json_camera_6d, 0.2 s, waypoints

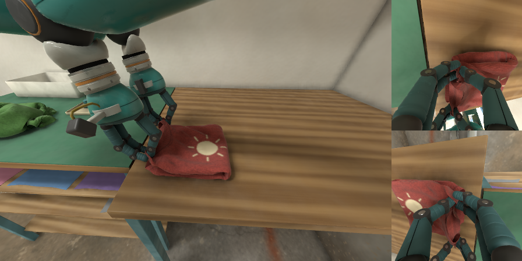R -111 48 289, 25 79 56, -97 17 18, 0, tips 0 -11 145, 12 1 145, -12 2 147. L -96 -28 393, 24 80 55, 97 -17 -17, 0, tips 0 11 144, 12 -1 146, -12 -3 146. Base. Head 6 36. Camera 255, 0 -81 -58
{"right": {"position": [-0.111, 0.048, 0.289], "rotation": [-0.045, 0.582, -0.812, -0.968, 0.175, 0.178], "gripper": 0.000, "thumb": [0.000, -0.011, 0.145], "index": [0.012, 0.001, 0.145], "middle": [-0.012, 0.002, 0.147]}, "left": {"position": [-0.096, -0.028, 0.393], "rotation": [0.044, -0.575, 0.817, 0.969, -0.174, -0.175], "gripper": 0.000, "thumb": [0.000, 0.011, 0.144], "index": [0.012, -0.001, 0.146], "middle": [-0.012, -0.003, 0.146]}, "base": [0.000, 0.000, 0.000], "head": [0.099, 0.621]}

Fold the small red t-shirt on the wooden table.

{"right": {"position": [-0.111, 0.056, 0.292], "rotation": [-0.041, 0.581, -0.813, -0.965, 0.187, 0.182], "gripper": 0.000, "thumb": [0.000, 0.015, 0.129], "index": [0.012, -0.017, 0.135], "middle": [-0.012, -0.020, 0.134]}, "left": {"position": [-0.096, -0.021, 0.397], "rotation": [0.044, -0.576, 0.816, 0.969, -0.174, -0.175], "gripper": 0.000, "thumb": [0.000, -0.014, 0.130], "index": [0.012, 0.018, 0.134], "middle": [-0.012, 0.018, 0.135]}, "base": [0.000, 0.000, 0.000], "head": [0.094, 0.621]}
